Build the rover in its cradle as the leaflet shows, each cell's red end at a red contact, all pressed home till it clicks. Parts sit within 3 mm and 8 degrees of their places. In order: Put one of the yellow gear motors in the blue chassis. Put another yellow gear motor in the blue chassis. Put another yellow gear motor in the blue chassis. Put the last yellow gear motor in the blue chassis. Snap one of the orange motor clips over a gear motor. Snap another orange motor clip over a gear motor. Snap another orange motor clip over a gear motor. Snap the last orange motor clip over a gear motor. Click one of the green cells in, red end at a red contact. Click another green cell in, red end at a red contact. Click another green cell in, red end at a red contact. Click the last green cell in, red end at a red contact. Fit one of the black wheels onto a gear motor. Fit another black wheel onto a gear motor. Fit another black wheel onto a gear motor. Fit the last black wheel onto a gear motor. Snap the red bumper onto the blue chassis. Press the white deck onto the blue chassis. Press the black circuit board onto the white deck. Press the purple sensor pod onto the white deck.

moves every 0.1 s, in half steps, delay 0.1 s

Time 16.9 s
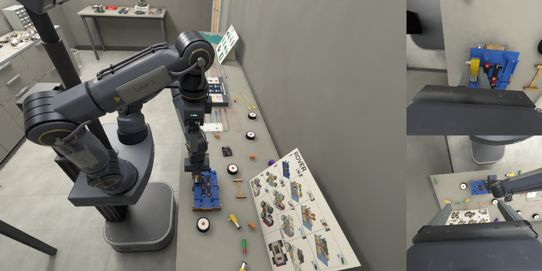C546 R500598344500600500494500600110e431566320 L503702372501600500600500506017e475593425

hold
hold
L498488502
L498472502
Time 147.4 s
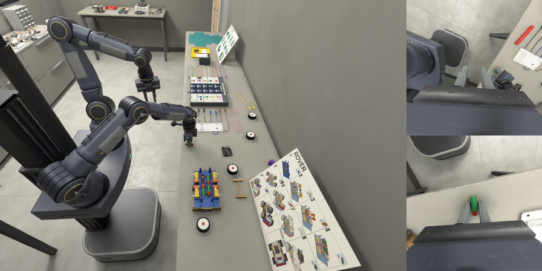C546 R491714436500600500507500600014e441615391 L440650452500600500592500539029e365567455

hold
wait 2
R498486498
R498468498
R500442494500490500500
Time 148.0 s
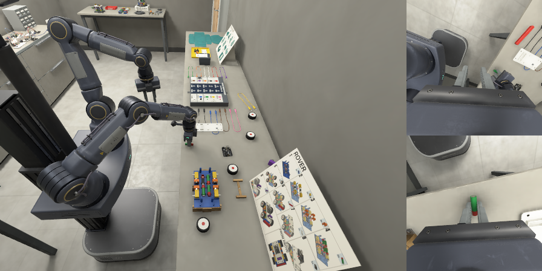C546 R490713436500600500507500600013e441615390 L440650452500600500592500539029e365567455

R503424482500478500500
R511428455500460500500
R520440427500444500500 L498498498
R527458411500436502500
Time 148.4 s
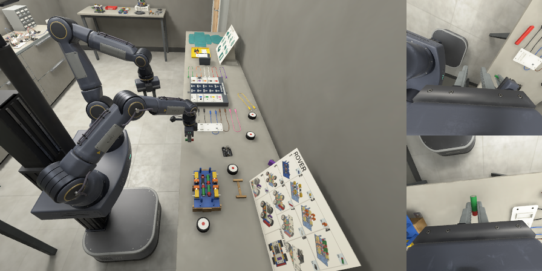C546 R492700432501600500490500600013e440605385 L439650452500600500592500539029e365567455

R529468403500434500500
R527476405500436500500
R530474401500434500500
R530472401498434500500
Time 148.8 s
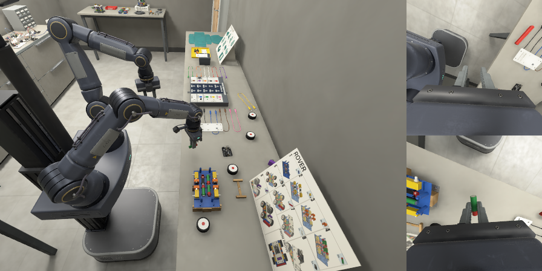C546 R498692413500600500446500584013e445595370 L440650452500600500592500539029e365567455

R530472401498434500500
R527474403500436500500
R530474401500434500500e512482427
R527476403500434500500e510488432
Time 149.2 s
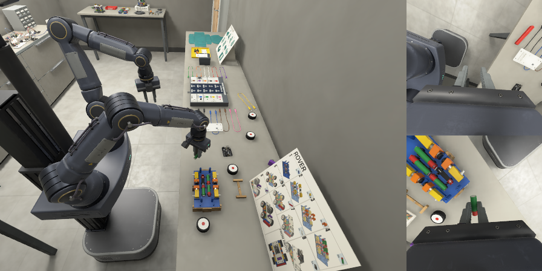C546 R505687392500600500413500549013e449589353 L440650452500600500592500539029e365567455

R527482405500436500500
R522512423500444500500
R515540447498454500500
R508546472498472500500
